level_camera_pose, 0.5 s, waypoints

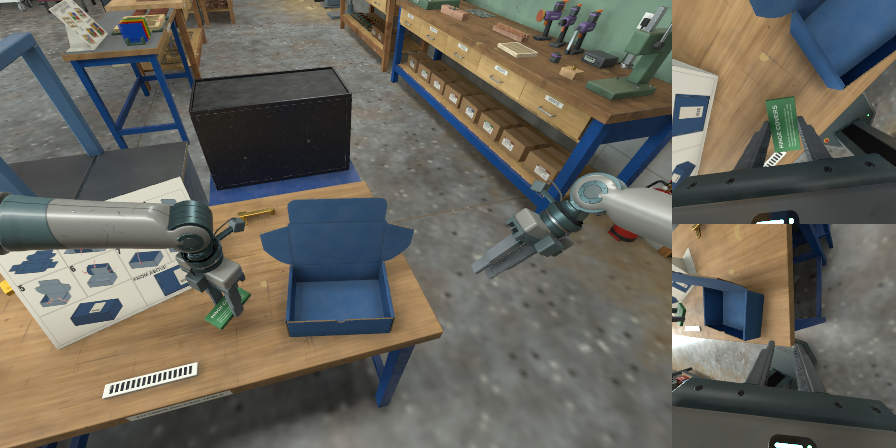R 343 587 419, -50 87 -2, 86 50 3, 35. L -249 640 360, 0 100 -1, 88 0 -47, 48. Base. Head 0 46. Camera 768, 0 72 69, 100 0 0
R586647355450587498586550503035 L438660340500600499588500453048 B500500500 E500500

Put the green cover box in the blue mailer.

L481661355500600500600500499039
